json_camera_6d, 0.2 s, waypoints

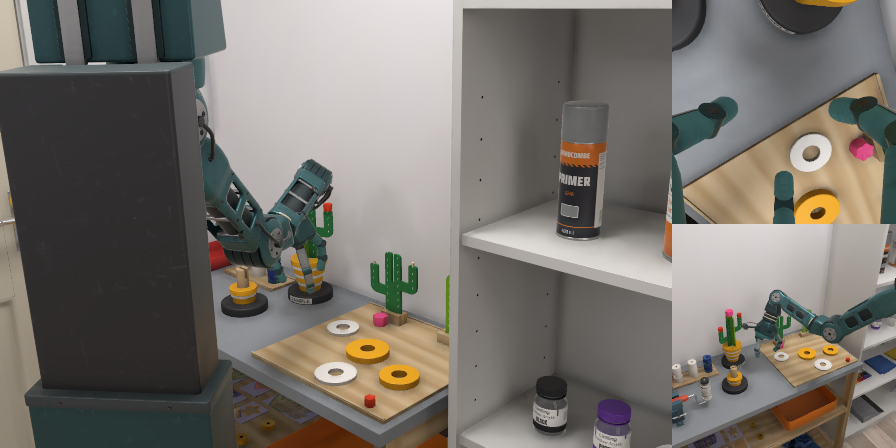R -70 114 1698, 19 87 45, 95 -6 -30, 84, tips 0 -51 153, 43 25 152, -44 25 153. Base. Camera 724, -3 -95 -30
{"arm": {"position": [-0.070, 0.114, 1.698], "rotation": [0.235, -0.482, 0.844, 0.953, -0.055, -0.297], "gripper": 0.084, "thumb": [0.000, -0.051, 0.153], "index": [0.043, 0.025, 0.152], "middle": [-0.044, 0.025, 0.153]}, "base": [0.000, 0.000, 0.000]}

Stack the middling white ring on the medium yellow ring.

{"arm": {"position": [-0.025, 0.142, 1.676], "rotation": [0.325, -0.378, 0.867, 0.938, 0.016, -0.345], "gripper": 0.084, "thumb": [0.000, -0.051, 0.153], "index": [0.043, 0.025, 0.153], "middle": [-0.044, 0.025, 0.153]}, "base": [0.000, 0.000, 0.000]}
